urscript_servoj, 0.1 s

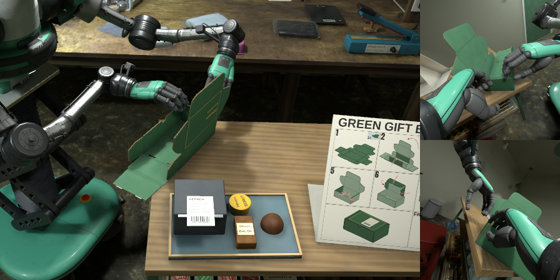R joints 56 10 -86 104 -33 -83 84, 497 133 868, 69 12 -71, 71 9 70, 19, tips 14 49 121, 23 88 125, 4 80 126, -12 80 122, -28 82 109. L joints 58 29 -18 66 87 -97 -51, 570 198 894, -19 -30 -93, -33 92 -22, 50, tips 15 -14 124, 22 -80 125, 4 -79 125, -12 -79 122, -28 -81 110. Torso joints 204. Base. Camera 976 -828 1639, -27 72 -64, 92 39 6
servoj([0.9837, 0.1745, -1.4936, 1.8204, -0.5751, -1.4426, 1.4649]) # right
rq_move(203) # right
set_thumb([0.014, 0.049, 0.121]) # right
set_index([0.023, 0.088, 0.125]) # right
set_middle([0.004, 0.080, 0.126]) # right
set_ring([-0.012, 0.080, 0.122]) # right
set_little([-0.028, 0.082, 0.109]) # right
servoj([1.0112, 0.5126, -0.3193, 1.1569, 1.5260, -1.6843, -0.8913]) # left
rq_move(123) # left
set_thumb([0.015, -0.014, 0.124]) # left
set_index([0.022, -0.080, 0.125]) # left
set_middle([0.004, -0.079, 0.125]) # left
set_ring([-0.012, -0.079, 0.122]) # left
set_little([-0.028, -0.081, 0.110]) # left
set_torso([0.204])
set_base([0.000, 0.000, 0.0000])

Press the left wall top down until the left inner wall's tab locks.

servoj([0.9764, 0.1747, -1.4856, 1.7902, -0.5297, -1.4353, 1.4564]) # right
rq_move(243) # right
set_thumb([0.015, 0.050, 0.120]) # right
set_index([0.020, 0.061, 0.122]) # right
set_little([-0.028, 0.081, 0.109]) # right
servoj([1.0050, 0.4934, -0.2892, 1.0374, 1.5196, -1.6082, -0.8412]) # left
set_index([0.022, -0.079, 0.125]) # left
set_ring([-0.012, -0.080, 0.122]) # left
set_little([-0.028, -0.082, 0.110]) # left
set_torso([0.203])
set_base([0.000, 0.000, -0.0004])
